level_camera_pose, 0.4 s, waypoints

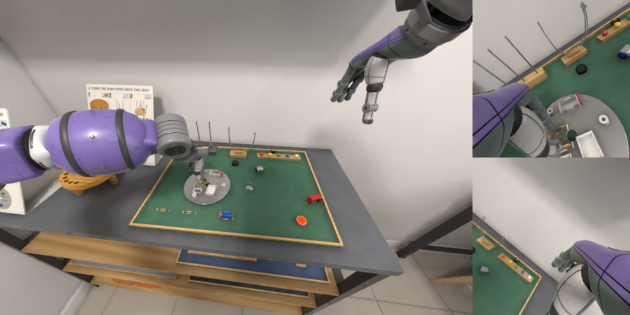R 247 128 335, 0 100 0, 0 0 100, 96, tips 15 -12 123, 21 106 124, 4 106 125, -13 107 122. L -118 377 363, 0 99 -12, 0 -12 -99, 5, tips 15 -32 124, 15 -61 125, 6 -43 74, -10 -40 66. Base. Head 0 39. Camera 426, 0 63 78, 100 0 0
R562532334500600500500500600096t500500500i500500500m500500500r500500500 L470594341500599488500488401005t500500500i500500500m500500500r500500500 B500500500 E500500

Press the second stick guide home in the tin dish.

L471597341500599489500489401004i500501500r500500499
